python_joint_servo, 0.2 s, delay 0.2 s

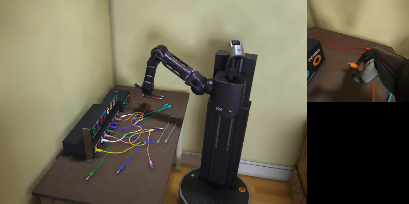R joints 4 126 -97 112 -103 37 19, -64 -592 59, -4 -41 -91, -99 10 0, 1, tips 15 28 90, 17 47 92, 5 38 53, -9 36 47, -18 35 43. Torso joints 577. Base. Camera 1624 171 1054, -81 -33 -48, -38 92 1
arm.servo_j([0.069, 2.193, -1.692, 1.963, -1.798, 0.652, 0.333])
arm.gripper.move(0.001)
arm.move_thumb(0.015, 0.028, 0.090)
arm.move_index(0.017, 0.047, 0.092)
arm.move_middle(0.005, 0.038, 0.053)
arm.move_ring(-0.009, 0.036, 0.047)
arm.move_little(-0.018, 0.035, 0.043)
torso.move(0.577)
base.move(0.000, 0.000, 0.000)

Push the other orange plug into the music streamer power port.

arm.servo_j([0.110, 2.118, -1.796, 1.825, -2.080, 0.515, 0.351])
arm.gripper.move(0.000)
arm.move_thumb(0.016, 0.040, 0.084)
arm.move_index(0.018, 0.036, 0.085)
arm.move_ring(-0.009, 0.035, 0.047)
